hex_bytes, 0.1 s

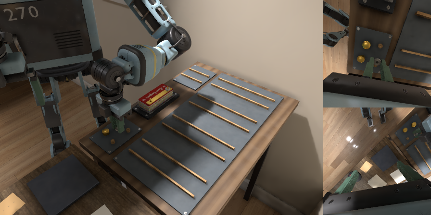R -358 373 460, 0 100 0, 95 0 32, 110. L -154 578 590, 1 100 0, 75 0 -66, 19. Base. Camera 627, -1 64 77, 100 2 0

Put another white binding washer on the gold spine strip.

8008008008008008000009297EA7AB800800800E17800800800
